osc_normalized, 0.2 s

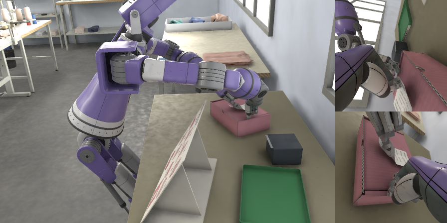R 563 -4 872, 0 -2 -100, 15 99 -2, 0, tips 21 62 105, 21 42 63, 6 40 64, -10 38 59. L 514 83 915, 73 -16 -66, -3 96 -26, 0, tips 19 -40 123, 17 -48 125, 6 -45 62, -10 -44 55. Base. Camera 246 -1370 1579, -3 90 -43, 100 1 -5

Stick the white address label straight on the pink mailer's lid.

[0.000, 0.000, 0.000, 0.000, 0.000, 0.000, 1.00, 0.006, 0.014, 0.004, 0.000, 0.000, 0.000, 0.000, 0.000, 0.000, 0.000, 0.000, 0.000, -0.003, -0.007, 0.000, -0.010, -0.005, 0.047, 1.00, 0.000, 0.000, 0.000, 0.000, 0.000, 0.000, 0.000, 0.000, 0.000, 0.000, 0.000, 0.000, 0.000, 0.000, 0.000]
